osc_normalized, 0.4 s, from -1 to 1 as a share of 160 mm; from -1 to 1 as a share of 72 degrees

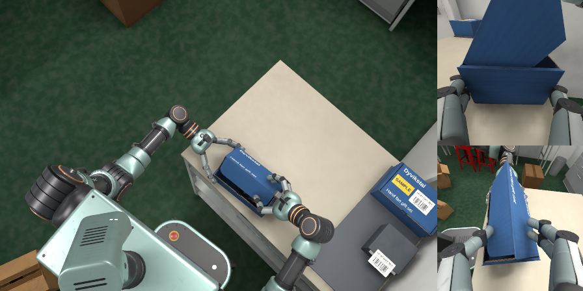R 429 -110 970, 16 74 -65, 99 -8 15, 56, tips 0 -37 145, 12 36 147, -12 36 146. L 447 47 862, -6 -95 -31, -100 6 -1, 126, tips 0 73 146, 12 -72 146, -12 -69 147. Base. Camera 157 -134 2234, 23 17 -96, 60 -80 0

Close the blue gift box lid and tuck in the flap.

[-0.018, 0.005, -0.051, -0.011, -0.056, 0.042, 0.12, 0.000, 0.000, 0.000, 0.000, 0.000, 0.000, 0.000, 0.000, 0.000, 0.000, 0.000, 0.000, 0.000, 0.000, 0.000, -0.76, 0.000, 0.000, 0.000, 0.000, 0.000, 0.000, 0.000, 0.000, 0.000, 0.000, 0.000, 0.000]
